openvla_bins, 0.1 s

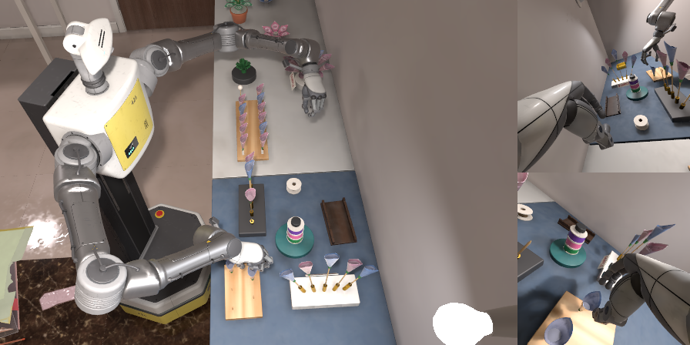R -20 289 1368, 3 61 79, 100 -7 2, 47, tips 13 19 134, 26 82 135, 7 82 135, -11 43 71. L 185 -217 1610, -10 82 56, -39 -55 74, 4, tips 17 -36 122, 18 -65 124, 7 -47 80, -11 -44 71. Base. Camera 1397, -3 -61 -79

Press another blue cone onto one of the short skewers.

128 134 136 128 128 128 115 128 128 128 128 128 128 128 128 128 128 128 128 128 128 128 128 128 128 11 128 128 128 128 128 128 128 128 128 128 128 128 128 128 128
